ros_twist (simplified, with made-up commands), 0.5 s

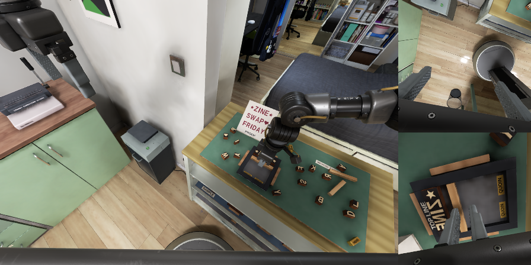R 456 -260 44, 0 1 -100, -80 60 0, 17. L 409 270 449, 0 0 -100, -52 -86 0, 110. Camera 127 1 629, 64 1 -77, 1 -100 0

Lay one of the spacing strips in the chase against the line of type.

right_twist: {linear: {x: -0.009, y: 0.006, z: -0.023}, angular: {x: -0.02, y: 0.02, z: 0.00}}
right_gripper: {position: 0.017}
left_twist: {linear: {x: 0.000, y: 0.000, z: 0.000}, angular: {x: 0.00, y: 0.00, z: 0.00}}
left_gripper: {position: 0.110}
